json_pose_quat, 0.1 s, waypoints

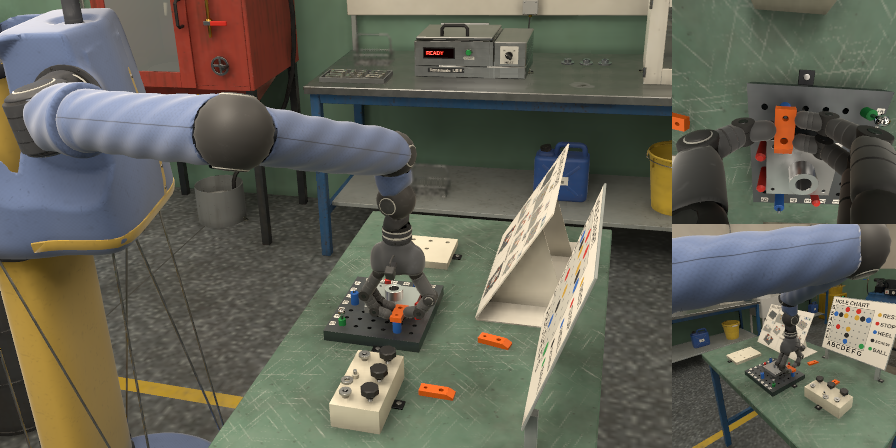R 748 -211 54, -1 1 -100, -98 19 1, 19, tips 0 -21 157, 15 21 159, -15 21 159. Base. Camera 871 -1678 945, -15 90 -42, 99 14 -6
{"arm": {"position": [0.748, -0.211, 0.054], "rotation": [0.001, -0.637, 0.771, 0.007], "gripper": 0.019, "thumb": [0.000, -0.021, 0.157], "index": [0.015, 0.021, 0.159], "middle": [-0.015, 0.021, 0.159]}, "base": [0.000, 0.000, 0.000]}

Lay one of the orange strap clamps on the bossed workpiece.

{"arm": {"position": [0.748, -0.211, 0.053], "rotation": [-0.001, -0.636, 0.771, 0.006], "gripper": 0.022, "thumb": [0.000, -0.023, 0.157], "index": [0.015, 0.023, 0.160], "middle": [-0.015, 0.024, 0.159]}, "base": [0.000, 0.001, 0.000]}
